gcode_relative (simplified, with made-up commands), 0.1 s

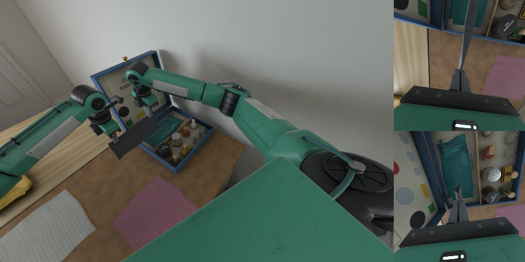R 701 -130 965, 5 1 -100, -93 -37 -5, 2. L 631 45 963, 5 2 -100, -93 -36 -5, 2. Base. Head -31 49. Camera 124 -41 1458, 56 -34 -75, -52 -85 0

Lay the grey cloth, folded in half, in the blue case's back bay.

T1 G91 G1 X8.0 Y-12.6 Z-0.8 A0.2 B-0.8 C0.1 S0.0
T2 G91 G1 X7.9 Y-12.6 Z-0.3 A0.3 B-1.0 C0.0 S0.0
